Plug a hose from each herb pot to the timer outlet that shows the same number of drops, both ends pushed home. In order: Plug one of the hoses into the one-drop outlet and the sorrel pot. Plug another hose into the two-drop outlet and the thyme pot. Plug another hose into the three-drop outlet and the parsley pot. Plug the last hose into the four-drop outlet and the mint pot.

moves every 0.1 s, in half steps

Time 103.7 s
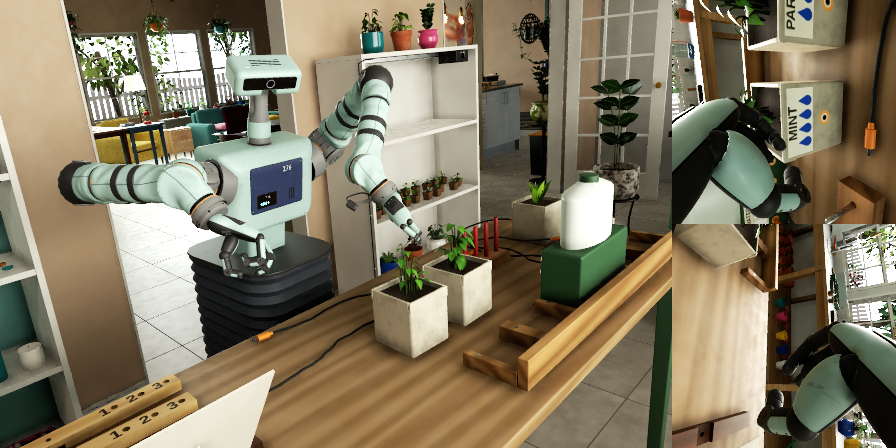C517 R456581455503589454600495497011t515523591i514556592m506537562e366546510 L539602547549582530469484594011t514477590i514444592m505464562e524514608

hold
hold
hold
hold
hold
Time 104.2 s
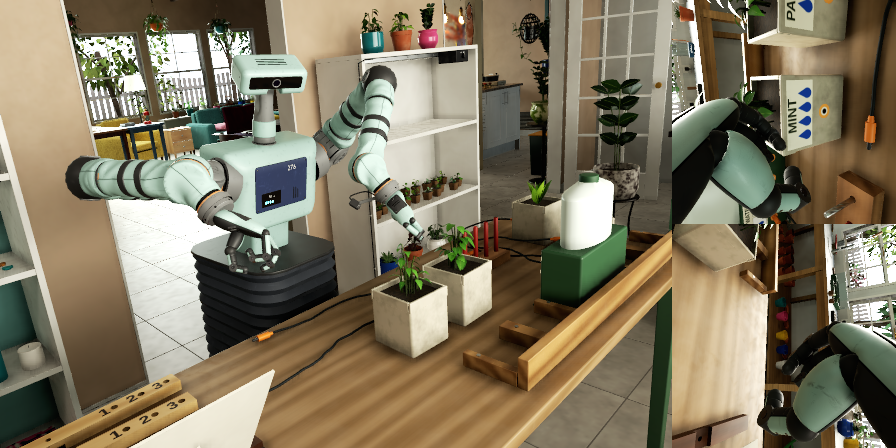C517 R457581457503589454600495496011t515523591i514556592m506537562e367545511 L539602549549582530469484594011t514477590i514444592m505464562e525513608

hold
hold
hold
R480512490500508500500 L496500500498496499500
R464526476500516500500 L498500499496492498500
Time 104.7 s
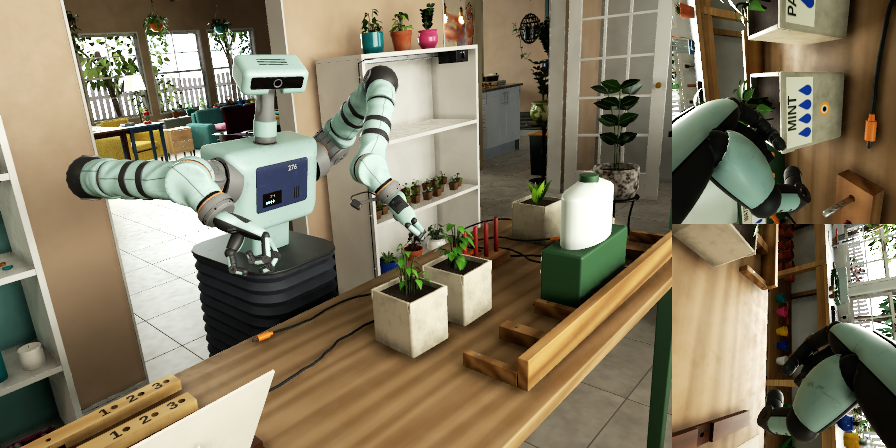C517 R455582456500589453600496492011t515523591i514556592m506537562e366545511 L540602550548582530468485593011t514477590i514444592m505464562e525513608

R452542465499526502500 L504504500497486497500
R442556456498536504500 L508508501495482496500e527508513
R437568454498540504500 L512514503493478497500e538518514
R433578453498542504500 L513520501491476496500
R433584453498544504500 L510528498492478494500
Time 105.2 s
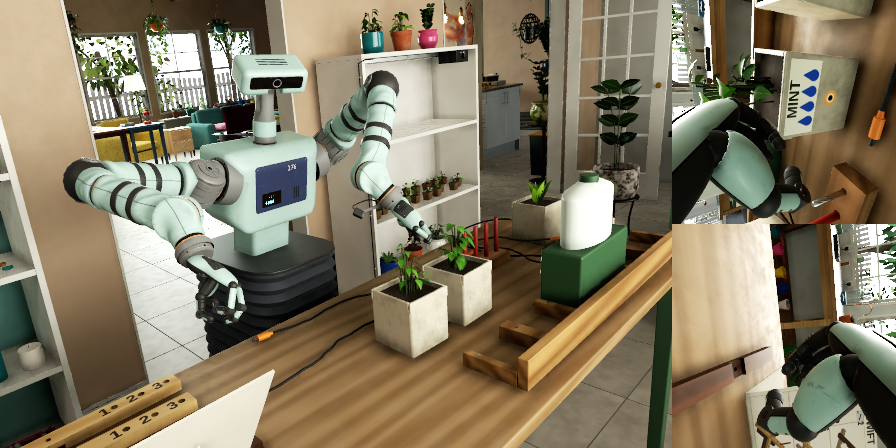C517 R439599444481587455591498458011t515523591i514556592m506537562e364547512 L544606550545583534450492586011t514477590i514444592m505464562e525516606

R434590455498542504500 L506538492493478495500e522528494
R438596461498540504500 L503554488493478495500e532552485
R447598467498536504500 L502566484493480497500e524556480
R458592476498530504500 L500574480493484497500e516560476
R466582483499522502500e513520490 L493574480495488496500e527570483
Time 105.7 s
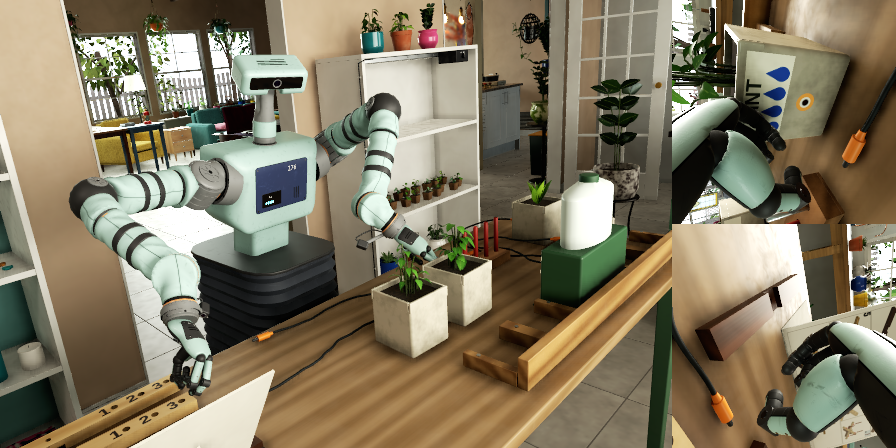C517 R425623436465586463572500430011t515523591i514556592m506537562e367556508 L544623547541584537435499576011t514477590i514444592m505464562e525530596

R478560491499514502500e513526490 L492558484496492498500e528558494
R487538495499508502500e509520493 L495538487
R490520498500504500500e506508496 L496520494
hold
hold
R499504497
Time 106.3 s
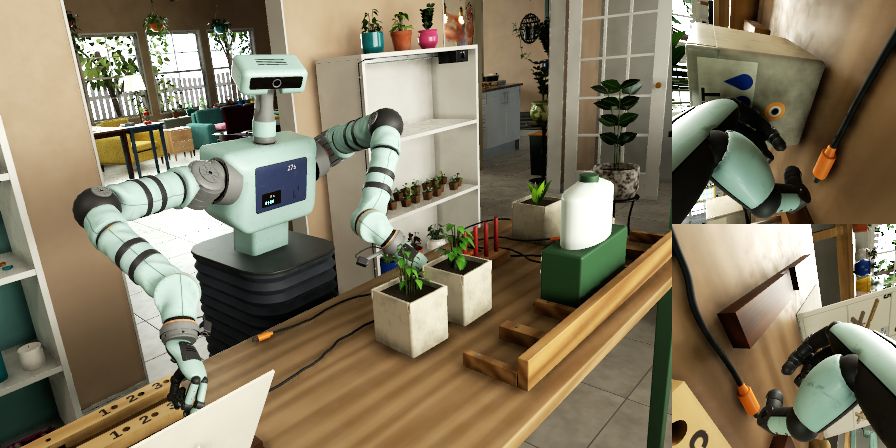C517 R422630435463586465568500427011t515523591i514556592m506537562e369561507 L544630545540584536433500574010t514477590i514444591m505464562e525540593

hold
hold
R497506497
R496508494
R494510493
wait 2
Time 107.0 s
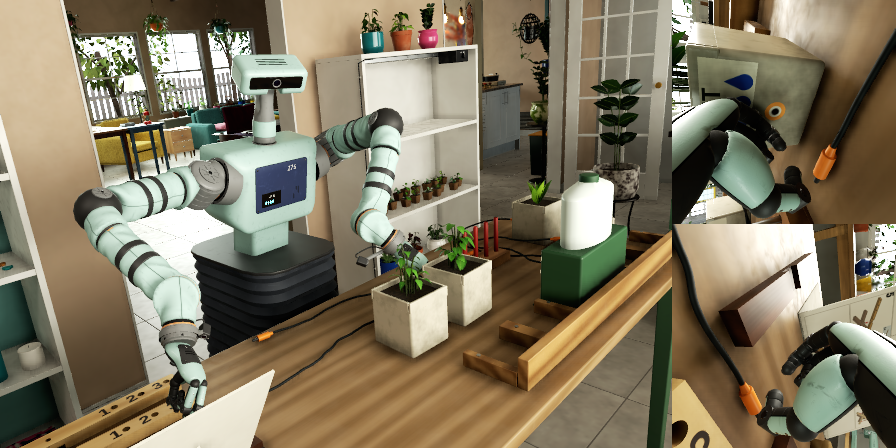C517 R422631434463586465568500427011t515523591i514556592m506537562e369561506 L544630545540584536433500574010t514477590i514444591m505464562e525540593

R497504497
hold
R497506497 L497504497
R493518497 L493516497
R486532496500502500500 L486530496
R488538497 L486536496
R490538498 L490534498501500498500
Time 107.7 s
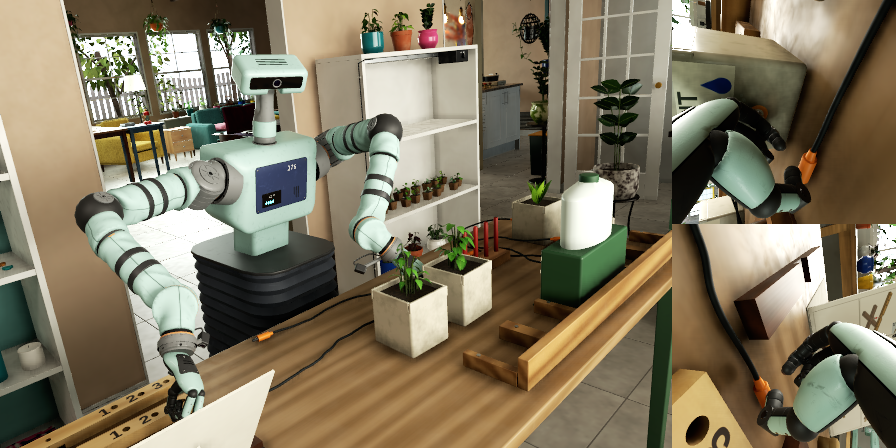C517 R420636434462586465567500426011t515523591i514556592m506537562e370564506 L542635545540584537433500574011t514477590i514444592m505464562e524544591

R494532500 L494530500
R496528500 L496526500e528520512
R498518499 L498516499e531514515
R499508497
L497502497
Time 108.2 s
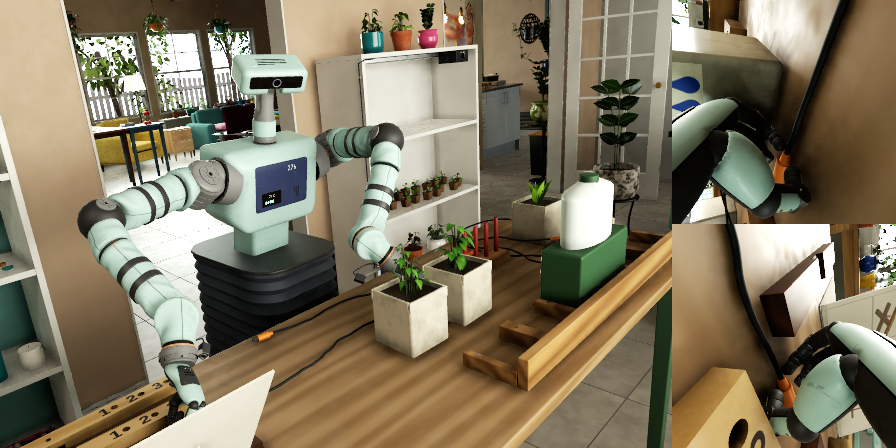C517 R420640434462586465567499426010t514523590i514556591m506537562e370567506 L541640545540584537433500574011t514477590i514444591m505464562e525549590

hold
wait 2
L497504497i500501500
Rt501499500 L498506495
L497506492
hold
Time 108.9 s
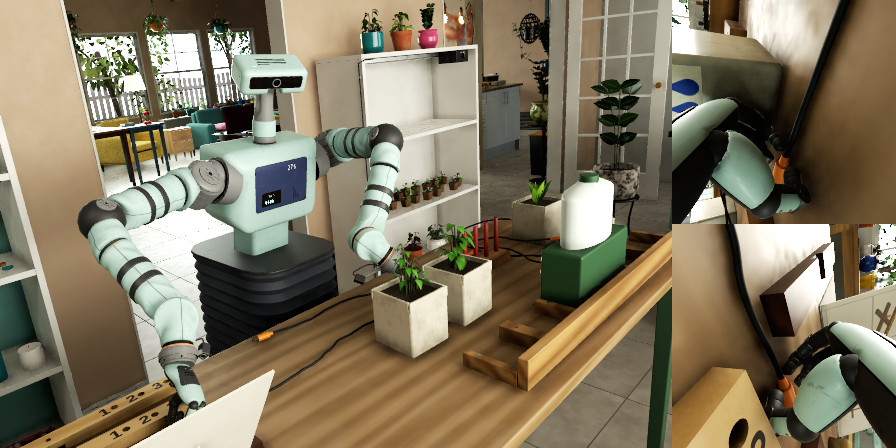C517 R420641434462586465567499426011t514523590i514556591m506537562e370567506 L541640544541584537433500574010t514477590i515445591m505464562e525550590

hold
Rt500500501i500500501 Lt501499501i500500501
Rt500504501i500496501 Lt501495501i500504501
hold
Rt501504500i501495500 Lt501496500i501505500
Rt501503500i501495500 Lt501497500i501505500
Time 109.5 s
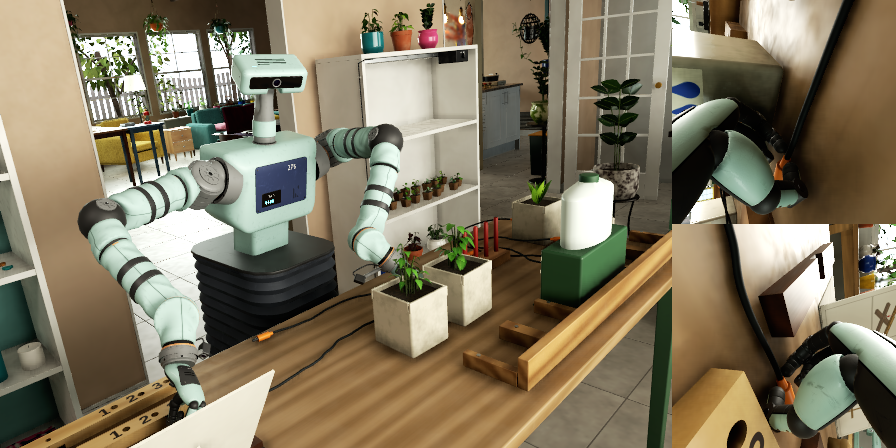C517 R420640434462586465567499426006t514526591i515552592m506537562e370567506 L541640544541584536433500574005t514473591i515448592m505464562e525550590

Ri501495500 Li501505500
Rt500497500i501495500 Li501505500
Ri500495500 Lt500498500i500505500
Ri500495500 Lt500497500
Ri500496500 Li500504501
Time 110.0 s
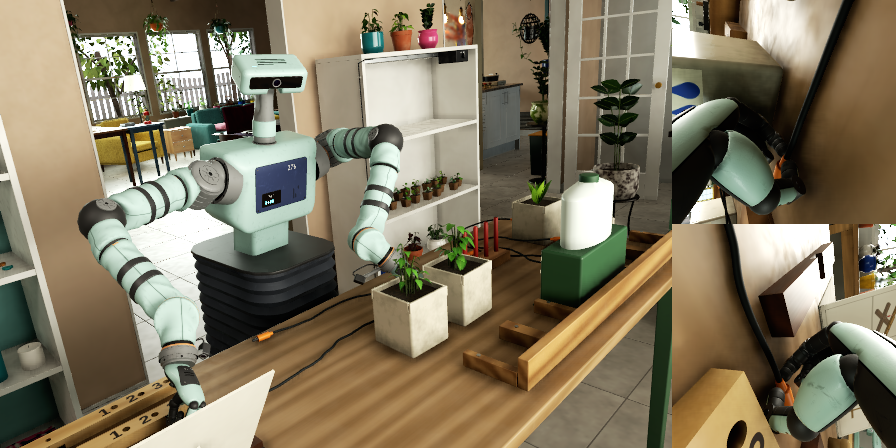C517 R420640434462586465567499426004t514525590i516546591m506537562e370567506 L541640544541584536433500574000t514471591i515453591m505464562e525550590

Ri500496500 Lt501501500i500500501
Rt500503499i500499499 Lt501497498i500503499m500500499
Rt501506498i501496498m500500498 Lt501493496i501507496m500500498
Rt501509496i501494496m500500497 Lt502491496i502509496m500500497
Rt501508497 L497506501m500500497
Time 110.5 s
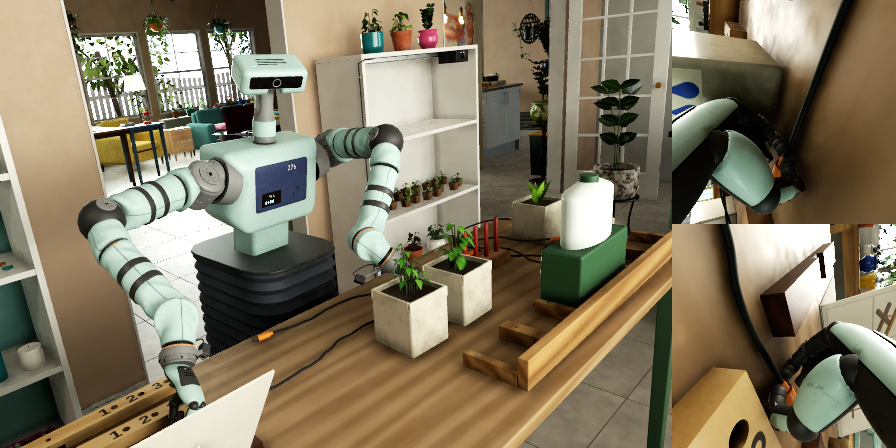C517 R420641434462586465567499426000t514528589i516543590m506537560e370567506 L541640544541584536433500574000t515469590i516454591m505464560e525550590

Rt501508497i501493497m500500497 Lm500500497
Lm500500497
Rm500500497
Rt501508497i500493497 Lm500500497
Rm500500497
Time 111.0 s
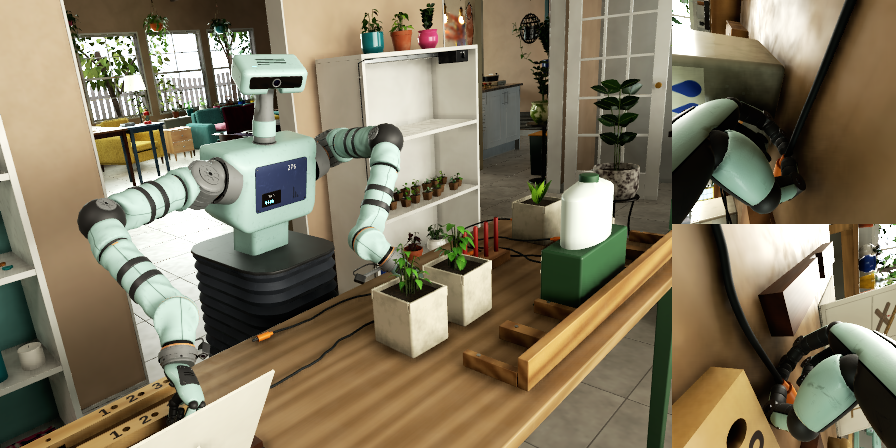C517 R420640434462586465567499426000t514528589i518543590m506537557e370567506 L541640544541584536433501574000t515469590i518454591m505464556e525550590

hold
R497506497 L489496500m500499498
R497500497t501509497m500500498 L478476502
R498490499 L467444501t500494497i499506497
R499478502m500501498 L456416501t500496498i498504498m500499499
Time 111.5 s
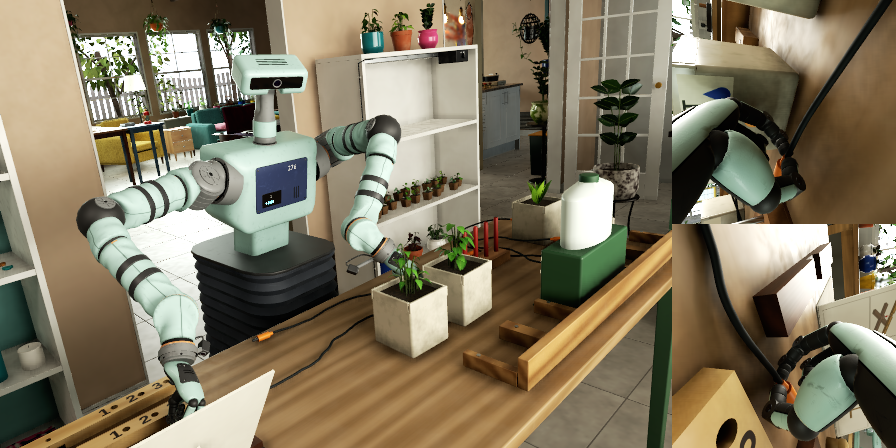C517 R420638434462586465567500426000t514529590i518543591m506537554e370566506 L536632545541584536433500574000t515469590i517455591m505463553e523544591

R505464509t501506498i499495498 L452396506500502500500i499504498
R509454515t501504498i499496498 L456386507500506500500t500495498i500505498
R519440523 L468382508501518503500t501493497i501506497
R529424534t501505498m500500501 L483382510500530504500i501507496
R540414545t501506498i500495497 L499398513500542506500t501491496
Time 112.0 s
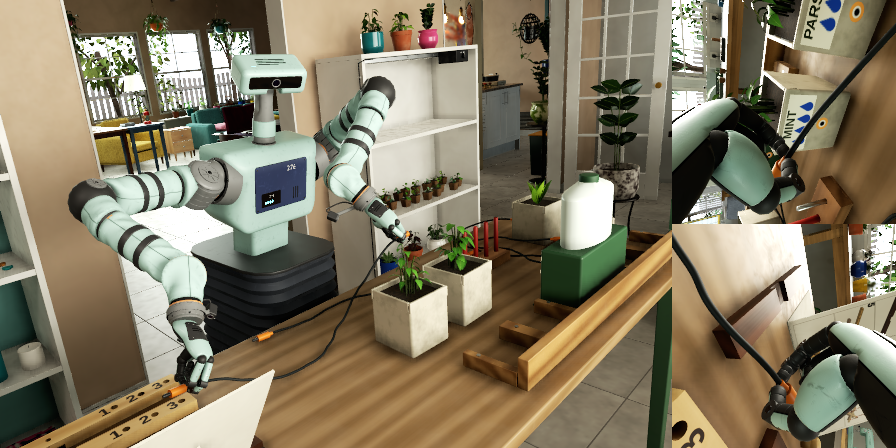C517 R426621441462586465567499426000t514528590i516543592m506538553e367557508 L529600547544585528447499585000t514470590i516455591m505462553e522520601

R544410551t501507497i501494496 L514420512500548506500i502508496
R546412556505494498500t501508497i501493496 L526444511500550504500
R550414558510488498500t502509496m500500499 L533460509500552504500
R549416559513484495500i500492495 L536476508500550506500
R550416562516482494500t502510496 L538486507498548506500
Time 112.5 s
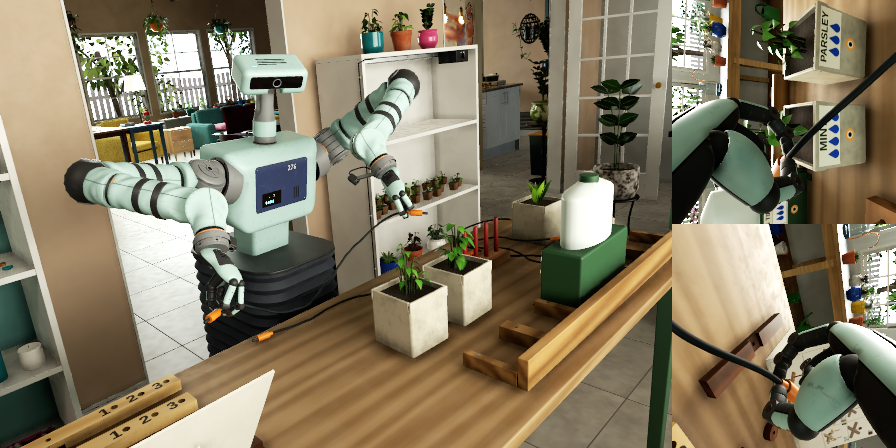C517 R440596458468589467574502433000t514529590i519542591m506538553e365547511 L537588550547588505493498600000t514469590i521456592m505462553e542517625

R554416564518478494500 L541494506498548504500
R553416565520474493500i500492495 L541502506498546504500
R555418566523472492500 L541510506499542502500
R557420567523472492500 L541514506499538502500
R554426564521472491500 L537518505499534502500
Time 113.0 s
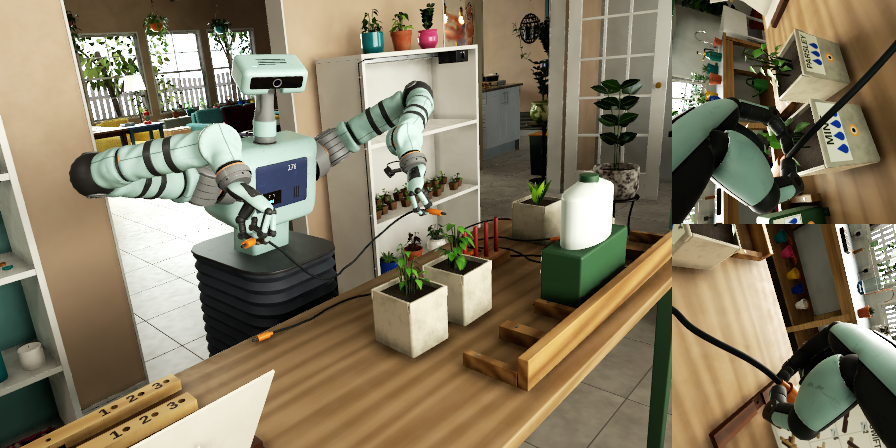C517 R457572477480595477588507454000t514529591i516543592m506538553e369544510 L549589551543589485533500594000t514469590i521456592m505462553e554526642

R550434558520474493500e568492468 L532520502499528502500
R538450544518478494500e567494469 L521518502499520502500
R524466530512484496500 L513514501500514500500t501493497i496506497
R509486515508492497500t502508497i502493496 L504508500t501496498i496503498
R498498504t501505498i501495497 L498506499500502500500
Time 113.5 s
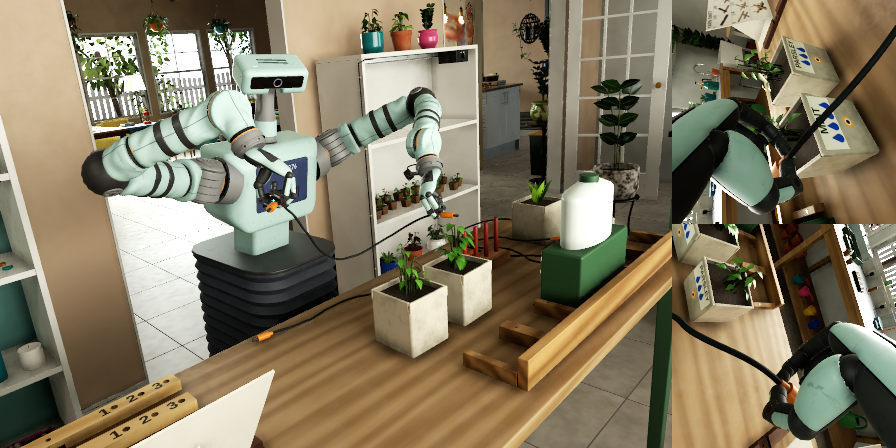C517 R466561487486598485595508468000t514529591i516543592m506538553e377543506 L555592552539589478546501589000t513469590i516455592m505462553e557531646

R496504498 Lm500500501
Ri501495497m500500501 L492502499
hold
hold
hold
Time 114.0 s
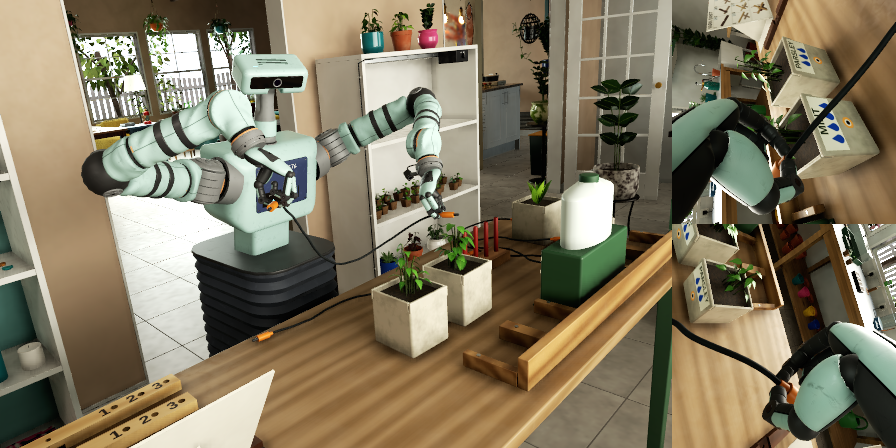C517 R466561487487598485594508468000t514528591i516543592m506538553e377543506 L555593552539589478546501589000t514469590i516454592m505462554e557531646

B502502499
B508510496
B518522492
B527532489
B533539487
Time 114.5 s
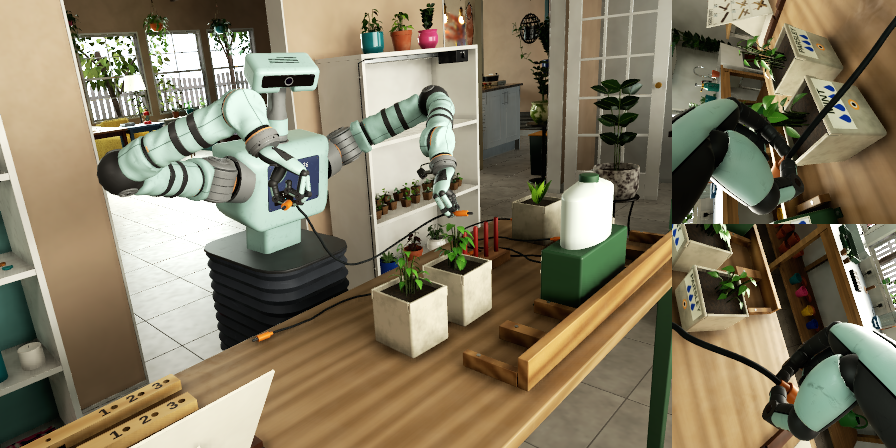C517 R476561487487598486594508466000t514528591i516543592m506538553e386543508 L566593549539589477549501587000t514469590i516454592m505462554e569532645

L506506500 B535542485
B534540485
B530535488
B523528491
B514518494
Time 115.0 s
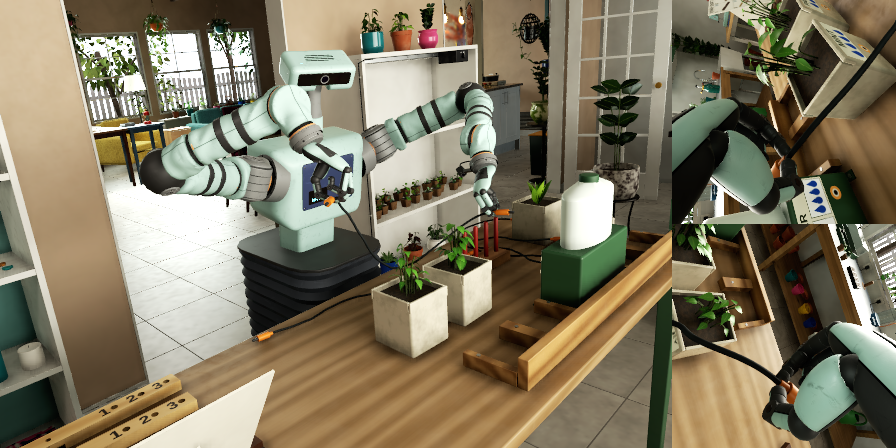C517 R494561488486598486592508461000t514528591i516543592m506538553e409542511 L587593546537589475553501585000t514469590i516454592m505462554e597532644

L503502497
R488500493
hold
hold
hold
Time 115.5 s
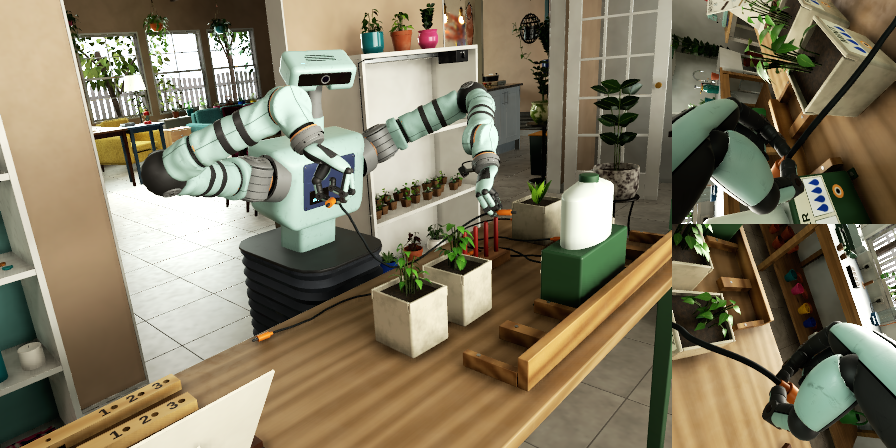C517 R493562487486598486592508461000t514528591i516543592m506538553e411542511 L587592545538589476553501585000t514469590i516454592m505462554e599532644

hold
hold
hold
hold
hold
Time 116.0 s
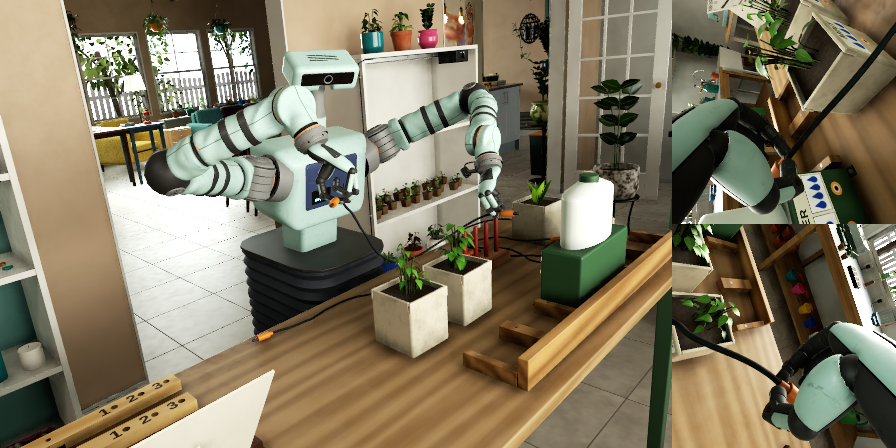C517 R494562487486598486592508461000t514528591i516543592m506538553e411543511 L588593545538589476553501585000t514469590i516454592m505462554e599532644

hold
hold
R512486512503496499500 L506502502500502500500
R523472523508490497500 L512508503500504500500
R535458536511482494500 L519514506500506500500
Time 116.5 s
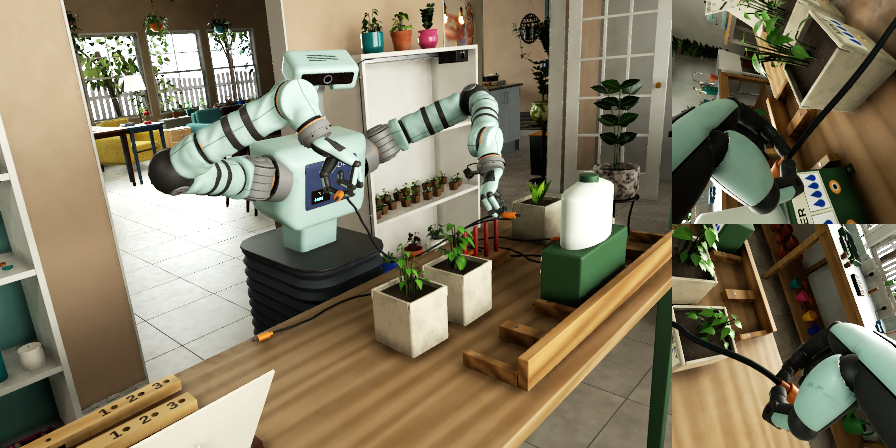C517 R498558490488599490594508467000t514528591i516543592m506538553e414542510 L590595545537589475555501584000t514469590i516454592m505462554e600533644

R545444547514478493500 L524522506500508500500
R557436556518474492500 L528530505500510500500
R563432561521470491500 L530534506500512500500
R567432563522468490500 L531540504498512499500
R567434563522468490500t502507497i502493496 L531548504498512499500
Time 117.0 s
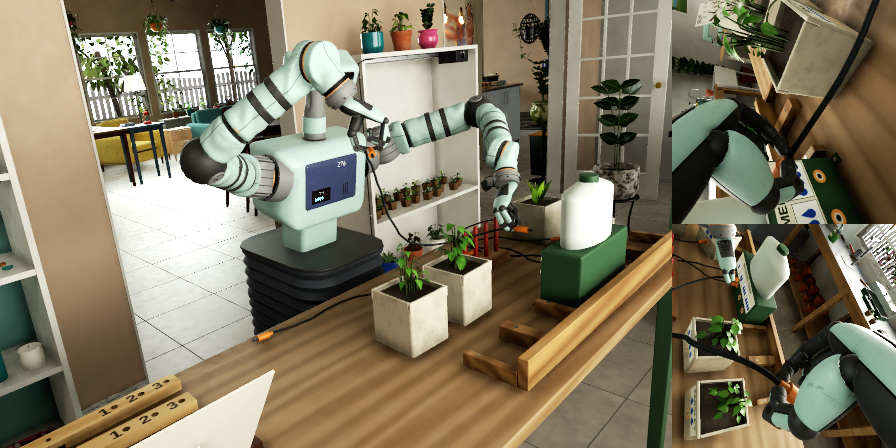C517 R515541506497600506600504494000t514528591i516543592m506538553e431538507 L598605546534589471563501578000t514469590i516454592m505462554e603542645

R570438562522470490500t502508496 L530558506500514500500
R570444560520470489500t502509496i502492495m500500499 L527568507500516500500
R561462551515478491500t502510495i502491494 L523574507500516500500i501505497
R547480537509490495500 L518574508498514499500t502494498i501506497e505564489
R528494520t502509496i502492495 L509556504498510499500t502493497i501507496
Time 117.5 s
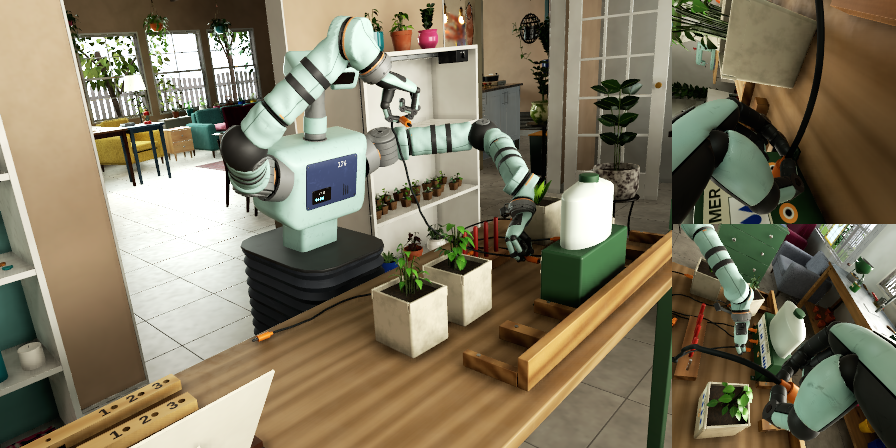C517 R532531519500598520599497514000t514529590i516543592m506538553e451534508 L605625547529590467573501568000t514469590i516454592m505462554e605559645

R510502508t501506498i501495497 L503534503t501495498i500505497
R499502502t501505498 L499514502501502498500
Rm500500501 L496502500
hold
R497498501500498500500
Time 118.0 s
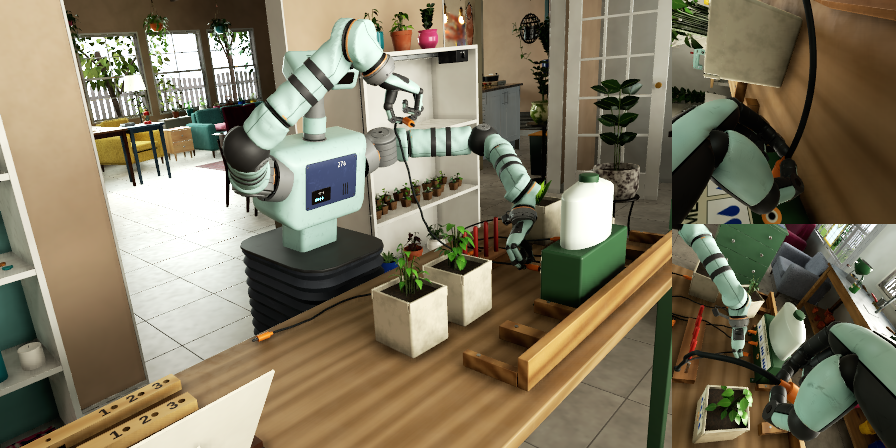C517 R533532519501598520599497514000t514528591i516543592m506538553e452534508 L605629547529589466574501567000t514469590i516454592m505462554e605563644

L499496502
hold
hold
hold
R498494504 L498494504
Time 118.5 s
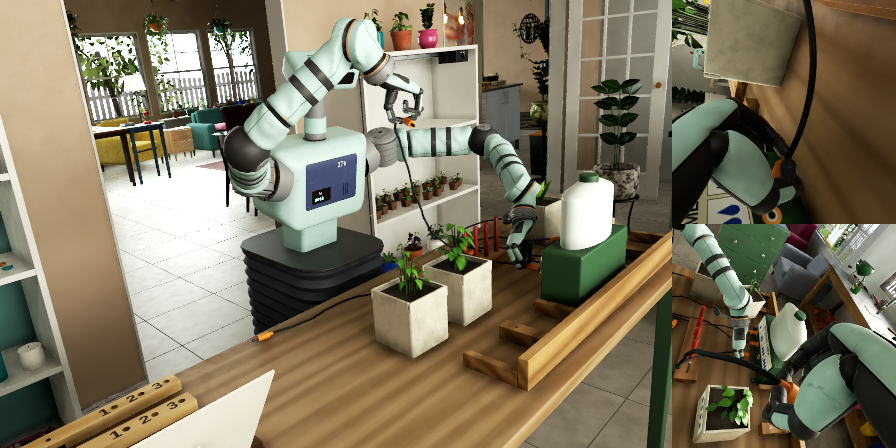C517 R533532519500598520599497515000t514528591i516543592m506538553e452534508 L605628547529589466574501567000t514469590i516454592m505462554e605563644

R498492506 L498492506
R498492506
hold
L499496502
hold
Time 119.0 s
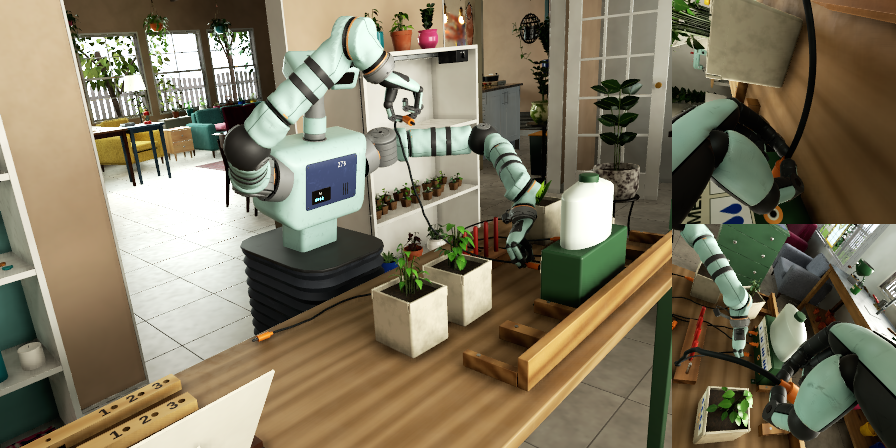C517 R533531520500598520599497515000t514528591i516543592m506538553e452534508 L605628548529589466574501567000t514469590i516454592m505462554e605562645

L497496501
hold
hold
L509502493500498500500
L520508484500496500500
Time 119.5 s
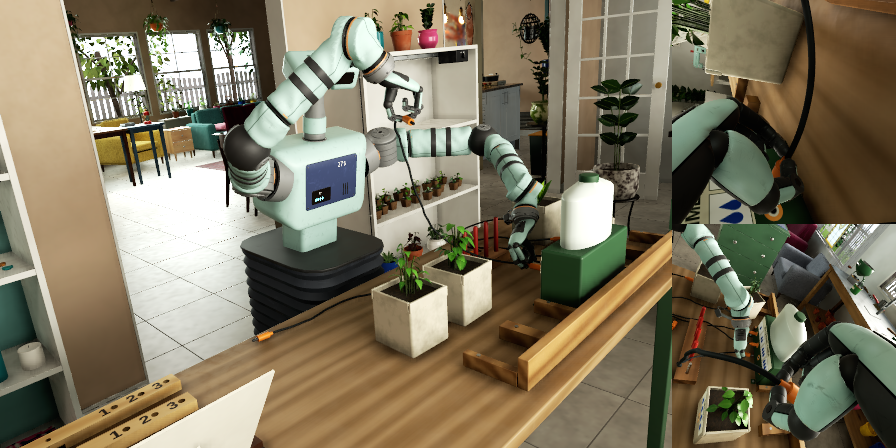C517 R533531520500598520599497515000t514528591i516543592m506538553e452534508 L607629546530590467574501568000t514469590i516454592m505462554e605563644

L520510482502496501500
L518506484
L512502488500498500500
L508498490
L508494492
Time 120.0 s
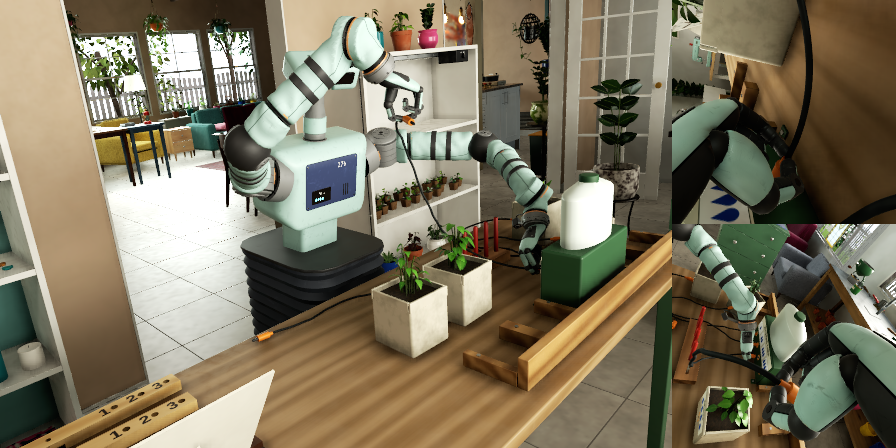C517 R533531520500598520599497515000t514528591i516543592m506538553e452534508 L611630542530590468572501569000t514469590i516454592m505462554e604567639

L506494492
L506496492
L505498493
L509498493t501494498i501506497
L509498493i501507497
